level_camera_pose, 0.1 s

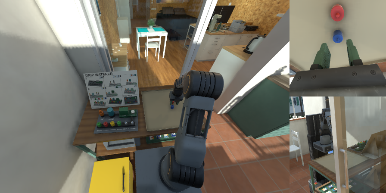R 240 615 507, 0 100 0, 100 0 -2, 40. Base. Head -7 47. Camera 693, 0 73 68, 100 0 0
R560654377500600500600500498040 B500500500 E500500

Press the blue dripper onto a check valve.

R560656377
